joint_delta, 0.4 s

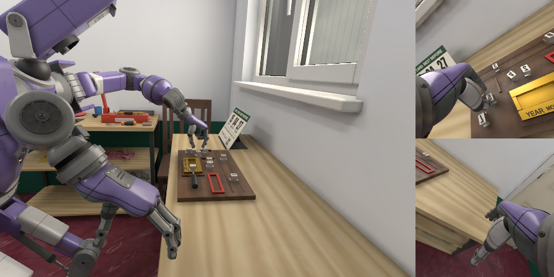R joints 36 71 10 136 60 -83 40, 440 -310 108, 0 0 -100, 100 0 0, 96, tips 15 -12 123, 21 106 124, 4 106 125, -13 107 122. L joints 144 68 -119 115 57 -60 70, 551 297 73, 0 0 -100, -98 -19 0, 14, tips 15 -26 124, 16 -67 125, 7 -44 74, -10 -40 66. Torso joints 292. Camera 528 -614 372, 7 96 -28, 100 -6 4

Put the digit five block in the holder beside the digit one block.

R501501499500500500500500 L492500500496492505503499t500500500i500500500m499500499r500500500
